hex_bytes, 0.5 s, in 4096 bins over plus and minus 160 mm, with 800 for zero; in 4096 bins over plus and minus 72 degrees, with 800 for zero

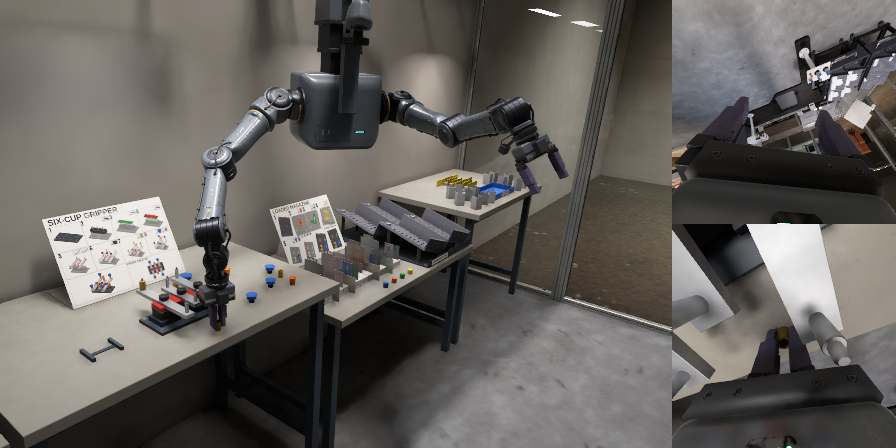R -316 783 1396, 0 100 0, 80 0 60, 18. L 591 301 1378, 50 83 -27, 83 -36 42, 94. Base. Camera 1658, 2 31 95, 100 -5 0

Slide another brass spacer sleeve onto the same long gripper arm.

8097D05BC81A7F37D5FEB800800800800800800000800800800
